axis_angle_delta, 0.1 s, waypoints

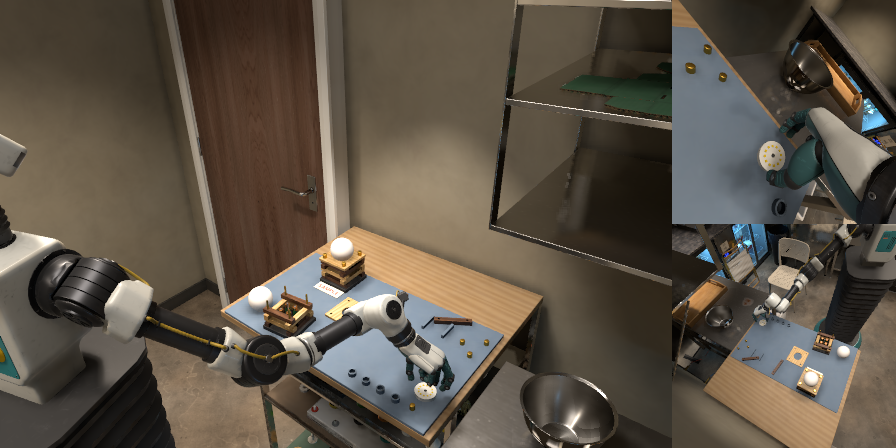R 398 -706 54, 0 0 -100, 1 -100 0, 62, tips 15 8 125, 24 86 126, 7 85 126, -10 40 66, -21 39 60. Base. Camera -487 -860 983, 81 34 -48, 36 -93 -5

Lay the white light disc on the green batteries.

position: -0.1 0.1 -1.7; rotation: -0.28 -0.35 0.90 0.6; gripper: 6.2; thumb: 0.0 0.0 0.0; index: 0.0 0.0 0.1; ring: 0.0 0.0 0.0; little: 0.0 0.0 0.0
base: 0.0 0.0 0.0
